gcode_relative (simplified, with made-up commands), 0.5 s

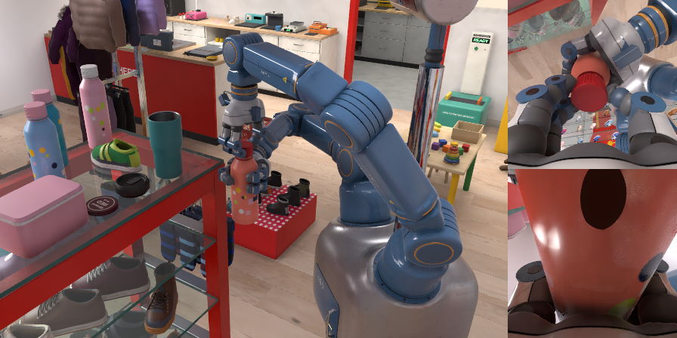R 390 -58 1506, 42 91 0, -91 42 1, 29, tips 0 -27 114, 15 24 115, -15 25 115. L 376 -82 1587, 0 0 -100, -85 -52 0, 29, tips 0 25 115, 16 -27 117, -17 -26 117. Camera 556 914 2033, -18 -88 -45, -98 20 0

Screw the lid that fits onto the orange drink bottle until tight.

T1 G91 G1 X0.0 Y0.0 Z0.0 A0.0 B0.0 C0.0 S14.2
T2 G91 G1 X0.0 Y2.0 Z-0.3 A-0.3 B0.1 C-55.8 S14.5
